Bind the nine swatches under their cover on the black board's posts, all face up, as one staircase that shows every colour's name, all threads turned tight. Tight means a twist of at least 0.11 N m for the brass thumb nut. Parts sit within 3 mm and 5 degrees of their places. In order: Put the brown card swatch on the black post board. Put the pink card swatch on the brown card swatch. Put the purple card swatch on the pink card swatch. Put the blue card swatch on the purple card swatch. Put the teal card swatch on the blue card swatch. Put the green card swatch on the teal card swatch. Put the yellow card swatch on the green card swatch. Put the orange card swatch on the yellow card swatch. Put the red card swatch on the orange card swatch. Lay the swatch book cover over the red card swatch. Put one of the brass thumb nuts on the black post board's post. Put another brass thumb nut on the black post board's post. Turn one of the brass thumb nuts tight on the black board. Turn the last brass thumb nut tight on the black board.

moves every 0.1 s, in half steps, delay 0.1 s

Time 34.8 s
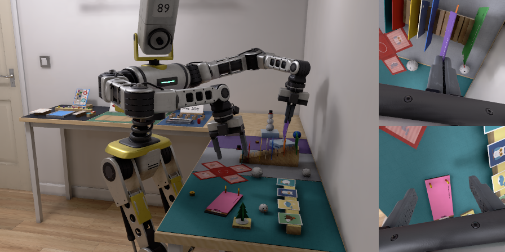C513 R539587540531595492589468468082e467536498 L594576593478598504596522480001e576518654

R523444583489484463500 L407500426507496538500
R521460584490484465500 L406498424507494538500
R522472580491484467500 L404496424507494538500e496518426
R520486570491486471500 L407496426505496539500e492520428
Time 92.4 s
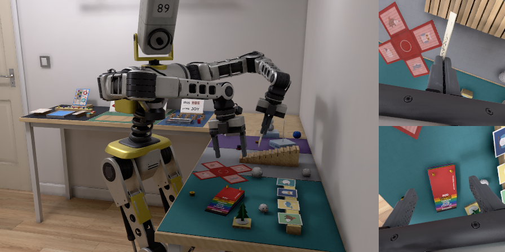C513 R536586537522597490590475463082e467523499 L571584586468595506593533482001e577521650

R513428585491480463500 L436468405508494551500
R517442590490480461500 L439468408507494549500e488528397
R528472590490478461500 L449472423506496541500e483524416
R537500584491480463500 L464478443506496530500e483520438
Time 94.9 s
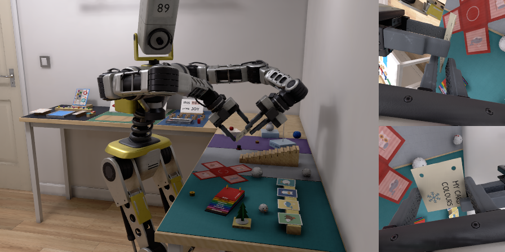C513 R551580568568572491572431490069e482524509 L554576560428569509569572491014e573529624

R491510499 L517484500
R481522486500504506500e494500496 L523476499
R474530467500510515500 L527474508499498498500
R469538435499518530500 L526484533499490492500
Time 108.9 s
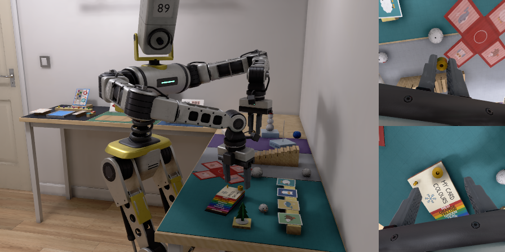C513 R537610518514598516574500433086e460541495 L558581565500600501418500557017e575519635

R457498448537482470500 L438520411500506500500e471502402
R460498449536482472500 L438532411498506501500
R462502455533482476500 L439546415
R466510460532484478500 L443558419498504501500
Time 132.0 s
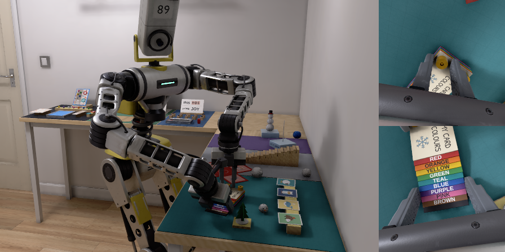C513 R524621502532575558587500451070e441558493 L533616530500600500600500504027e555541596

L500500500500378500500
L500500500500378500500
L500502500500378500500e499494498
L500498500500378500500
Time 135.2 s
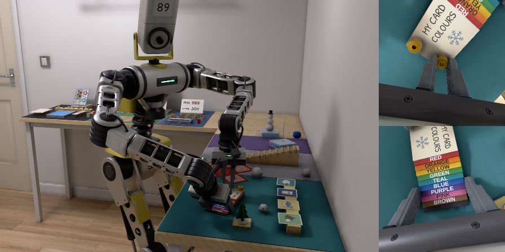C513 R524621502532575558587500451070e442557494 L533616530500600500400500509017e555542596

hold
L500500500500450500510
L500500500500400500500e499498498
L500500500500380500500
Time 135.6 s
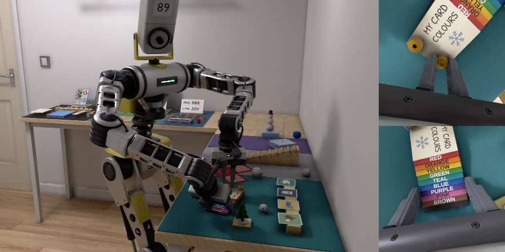C513 R524621502532575558587500451070e442557494 L533616530500600500401500485027e555542596

L500500500500378500500
L500500500500378500500e499498498
L500502500500378500500
L500500500500378500500
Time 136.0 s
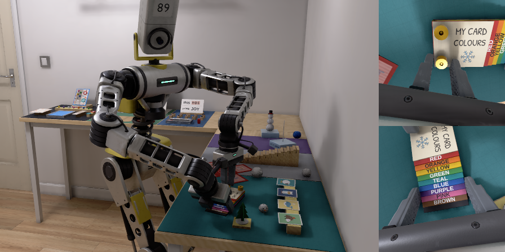C513 R524621502532575558587500451070e442557493 L533616530500600500441500420027e555542596

L500500500500378500500e499496498
L501500502500378500500
L500500500500378500500
L500500500500378500500e500498500
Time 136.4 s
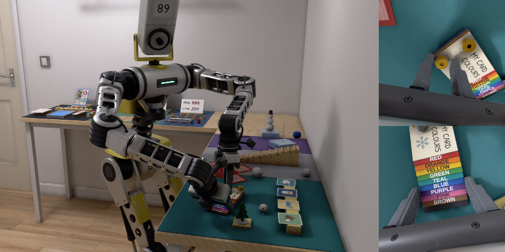C513 R524621502532575558587500451070e442557493 L533616530500600500537500407027e555542596

L500500500500378500500
L500498500500378500500e499494498
L500500500500378500500
L500500500500378500500
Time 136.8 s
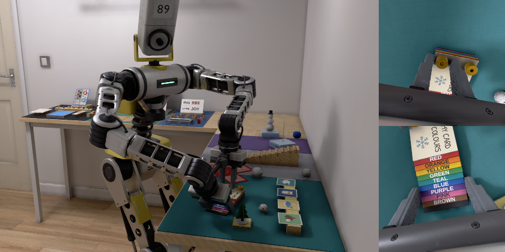C513 R524621502532575558587500451070e441557493 L533616530500600500592500460027e555542596

L500500500500378500500e500498500
L500500500500378500500
L500500500500378500500e499494498
L500500500500378500500
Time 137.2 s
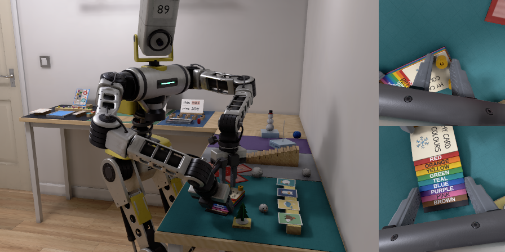C513 R524621502532575558587500451070e441558493 L533616530500600500582500557027e555541596

L500500500500378500500
L499500498500378500500e497496499
L500500500500394500481
L498500501500478500500
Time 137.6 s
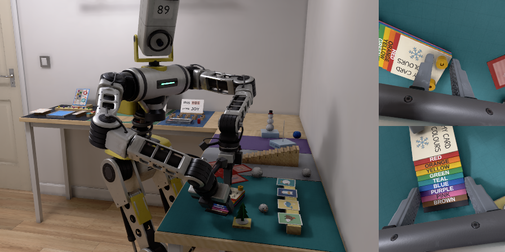C513 R524621502532575558587500451070e442557493 L533616530500600500508500600026e554540595

L498502501500568500500
L498502501500614500500e499500498
L500502500500622500500
L502502499501622502500
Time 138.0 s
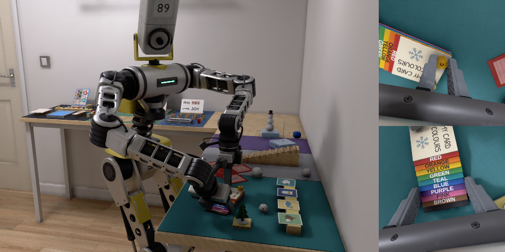C513 R524621502532575558587500451070e442557493 L533616530500600500542499591017e555541595

L500502500501622502500e500504500
L500502500500622500500
L500502500500622500500
L500502500500622500500e500500500
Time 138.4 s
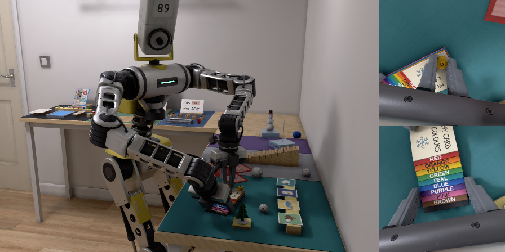C513 R524621502533575558587500451070e442557493 L533616530500600500599500513016e555542596

L500502500500624500500
L500502500500624500500
L500502500500622500500e500500500
L500502500500622500500
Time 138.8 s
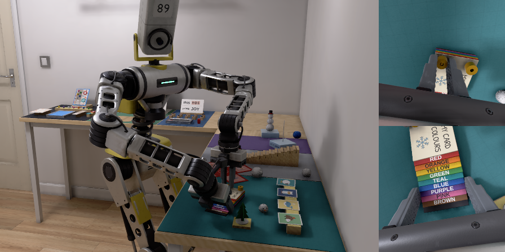C513 R524621502533575558587500451070e442557493 L533616530501600500572500430016e555542596

L500502500500624500500
L500502500500624500500e499502498
L500502500500622500500
L500502500500622500500
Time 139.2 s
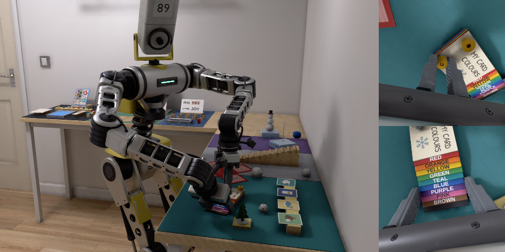C513 R524621502533575558587500451070e442557493 L533616530501600500490500400016e555542596

L500502500500624500500e498502496
L500502500500624500500
L500502500500622500500
L500502500502622499500e500502500
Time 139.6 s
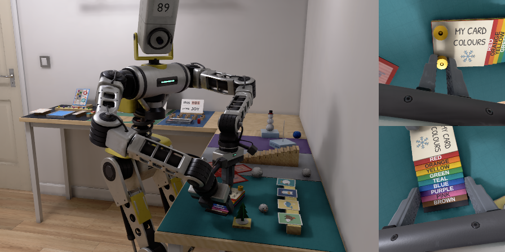C513 R524621502533575558587500451070e442557494 L533616530500600500423500437016e555542596

L500502500502616499500
L500500500500574500500
L500500500501528502500
hold
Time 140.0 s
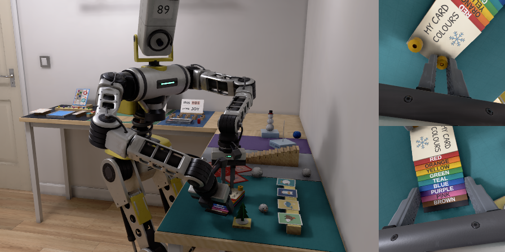C513 R524621502532575558587500451070e441558493 L533617530501600500400501507016e555543596

L500500500500500500500
hold
hold
L500500500500500500514
hold
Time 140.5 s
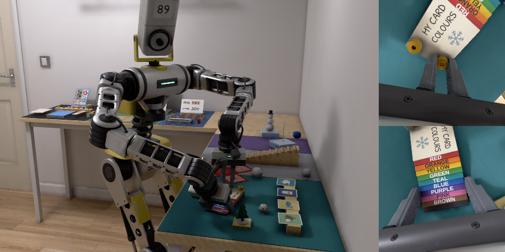C513 R524621502532575558587500451070e441558493 L533617530500600500400500509018e555543596

hold
hold
L500498500500496500500
L500490500500476500500
L500480500500452500500e503484503
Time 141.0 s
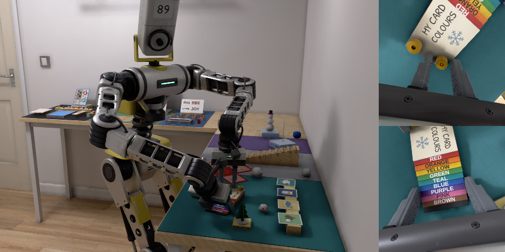C513 R524621502532575558587500451070e441558493 L533616530500600500400500508030e555543596

L502476499500422500500e503482503
L502480499500400500500e499484498
L501490497500390500500e501492502
L503498497500386500500e500498500
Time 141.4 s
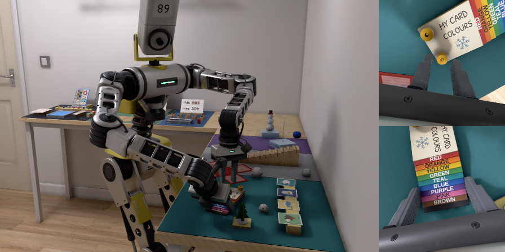C513 R524621502532575558587500451070e442557494 L533611530500600500415500448030e555539596

L507500495500386500500
L510496494500386500500e497492497
L507500497500386500500
L507502497500388500500
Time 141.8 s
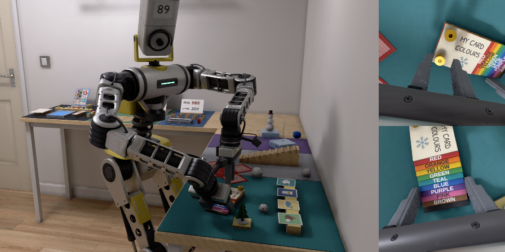C513 R524621502532575558587500451070e442557493 L535611529500600500472500404030e555539596

L509504494500388500500e499502498
Re497506499 L510500494500386500500e497496497
L509498494500386500500e497494497
L509498494500386500500e497496499
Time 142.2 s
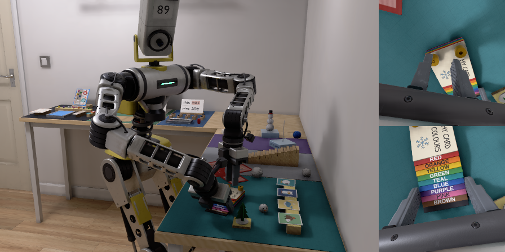C513 R524621502532574558587500451070e441558493 L536612528500600500552500415030e555539595

L507502497500386500500e499502498
Re497498499 L509500494500386500500e499498498
L509498494500388500500e497498497
L509500494500388500500e494496496
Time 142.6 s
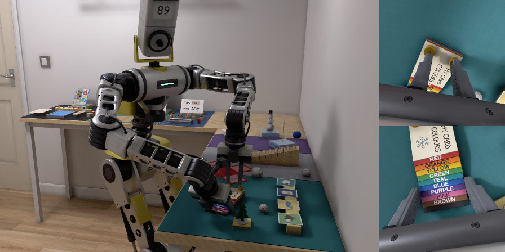C513 R524621502532574558587500451070e441558493 L538612527500600500598500482030e554539595

Re500500500 L507502497501386502500e495498498
L509500496500386500500e497496497
L509500496500386500500e499502498
L509498494500386500500e497496499
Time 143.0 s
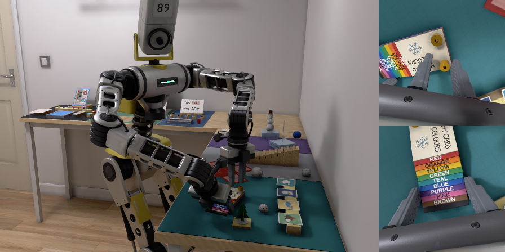C513 R524621502532575558587500451070e442557493 L540611526500600500572500569030e553538594

L509502496500386500500e497496499
L509498494500388500500e497496497
L507500495500388500500e496500495
L505502496500392500500e496500495
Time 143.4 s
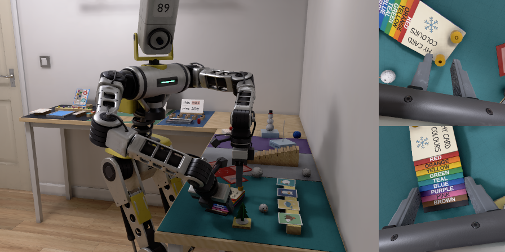C513 R524621502532575558587500451070e442557493 L542611525500600500508500600030e553537594

L505500496500416500500
L504500498500444500500
L500500500500472500500
hold
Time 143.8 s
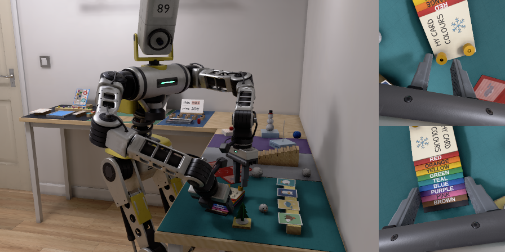C513 R524621502532575558587500451070e442557493 L543612524500600500445500584030e552538593

hold
hold
L502504499
L502508499
L501514502
